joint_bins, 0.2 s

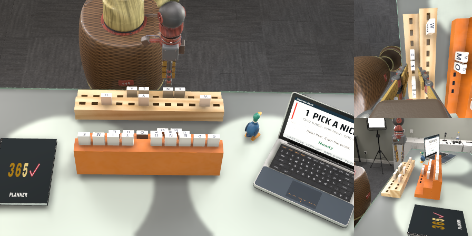R joints -20 -10 32 109 0 49 -66, 433 147 125, 0 0 -100, 100 -6 0, 28. Torso joints 319. Camera 1821 -1 1590, -63 9 -77, 8 100 4

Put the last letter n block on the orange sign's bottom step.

128 130 131 129 128 123 128 54 128
